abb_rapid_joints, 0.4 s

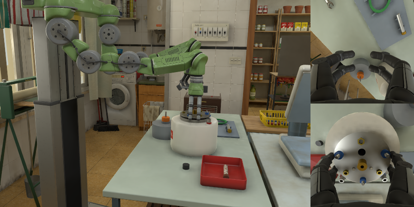R joints -26 42 36 21 43 -123 -33, 613 62 176, 0 0 -100, -21 98 0, 126, tips 19 -73 146, 18 72 147, -18 72 147, -18 -72 146. L joints 23 0 88 25 121 147 -106, 511 383 231, 0 0 -100, 92 -39 0, 32, tips 18 24 131, 18 -24 131, -18 -24 130, -18 24 131. Torso joints 756. Base. Camera 911 -1204 503, -36 91 -21, 93 37 1
T_ROB_R: MoveAbsJ [-25.9,41.6,36.3,21.4,42.9,-123.2,-33.4], vmax, fine, tool0;
T_ROB_R: g_MoveTo 126.1;
T_ROB_R: Set_thumb [18.7,-72.6,145.9];
T_ROB_R: Set_index [18.4,72.3,146.7];
T_ROB_R: Set_middle [-18.4,72.2,146.7];
T_ROB_R: Set_ring [-18.4,-72.1,146.4];
T_ROB_L: MoveAbsJ [23.3,-0.1,87.7,24.7,121.0,146.7,-105.6], vmax, fine, tool0;
T_ROB_L: g_MoveTo 32.1;
T_ROB_L: Set_thumb [18.1,24.3,131.0];
T_ROB_L: Set_index [18.4,-23.8,130.7];
T_ROB_L: Set_middle [-18.4,-24.1,130.4];
T_ROB_L: Set_ring [-18.4,23.6,130.6];
Set_torso [755.7];
Set_base [0.0,0.0,0.0];

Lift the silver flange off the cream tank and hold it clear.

T_ROB_R: MoveAbsJ [-26.0,41.4,37.6,20.9,43.5,-124.4,-32.6], vmax, fine, tool0;
T_ROB_R: g_MoveTo 111.9;
T_ROB_R: Set_thumb [17.9,-44.6,150.9];
T_ROB_R: Set_index [18.4,21.4,150.0];
T_ROB_R: Set_middle [-18.4,20.9,149.9];
T_ROB_R: Set_ring [-18.4,-19.4,149.2];
T_ROB_L: MoveAbsJ [23.3,-0.3,87.8,24.7,121.0,146.7,-105.7], vmax, fine, tool0;
T_ROB_L: g_MoveTo 32.3;
T_ROB_L: Set_thumb [18.1,24.2,131.0];
T_ROB_L: Set_index [18.4,-24.2,130.0];
T_ROB_L: Set_middle [-18.4,-24.4,130.3];
T_ROB_L: Set_ring [-18.4,23.5,130.5];
Set_base [-0.1,0.2,0.0];
